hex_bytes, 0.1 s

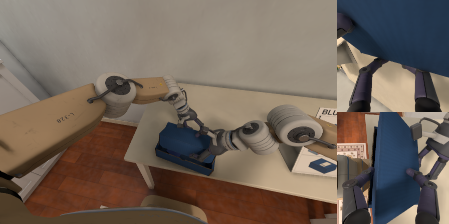R 111 467 247, -50 80 34, 37 -16 92, 73, tips 0 -50 146, 0 40 147. L 143 533 354, 50 84 -21, -77 55 33, 16, tips 0 17 146, 0 -16 147. Base. Camera 1376, 0 74 67, 100 0 0

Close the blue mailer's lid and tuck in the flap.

7DD7EA8277AB8047A87B080082F7FA8007CC806800800800800800800E25800800800800800800800800800
